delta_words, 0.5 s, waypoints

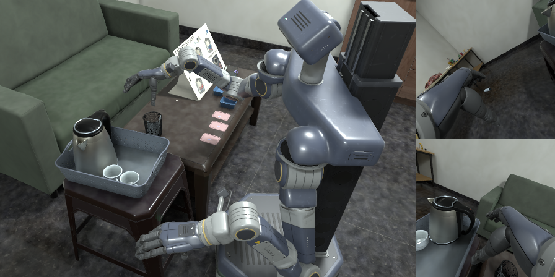R -237 736 1119, -38 88 -29, -91 -29 30, 96, tips 15 -12 123, 21 106 124, 4 106 125, -13 107 122, -28 103 103. L -88 777 489, -40 91 0, 91 40 1, 96, tips 15 12 123, 21 -106 124, 4 -106 125, -13 -107 122, -28 -104 102. Base. Camera 1477, 2 64 77, 100 -3 0

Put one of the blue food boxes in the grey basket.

R right 32 down 2 near 15 tipaway 11 cw 2 tipright 2 close 1t500500500i500501500m500500500r500499500l500502499 L right 0 tipaway 0 B500500500
